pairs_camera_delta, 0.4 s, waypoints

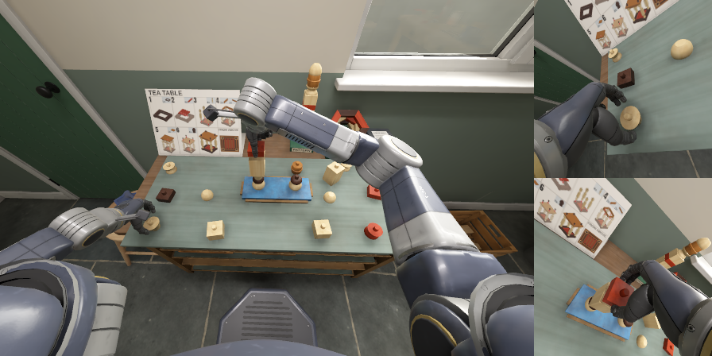R -35 -101 573, 0 63 78, 3 -78 63, 46, tips 15 15 124, 24 77 125, 6 77 125, -10 43 56, -22 41 51. L -407 146 609, 0 62 78, 23 76 -61, 62, tips 15 -8 124, 24 -85 125, 6 -85 125, -10 -40 66, -22 -39 60. Base. Camera 636, 0 -62 -78

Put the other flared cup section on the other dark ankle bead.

R: position x=+1 y=+10 z=+12 grip=-15 thumb thumb_x=+1 thumb_y=+14 thumb_z=-3 index index_x=-1 index_y=-7 index_z=-1 middle middle_x=+0 middle_y=-6 middle_z=-1 ring ring_x=+0 ring_y=+0 ring_z=+0 little little_x=+0 little_y=+0 little_z=+0 | L: position x=+0 y=+10 z=+12 rotation rx=+0.0 ry=+0.0 rz=+0.0 grip=-14 thumb thumb_x=+0 thumb_y=-7 thumb_z=+0 index index_x=+0 index_y=+8 index_z=+0 middle middle_x=+0 middle_y=+8 middle_z=+0 ring ring_x=+0 ring_y=+0 ring_z=-1 little little_x=+0 little_y=+0 little_z=+0 | base forward=+0 left=+0 turn_left=+0.0
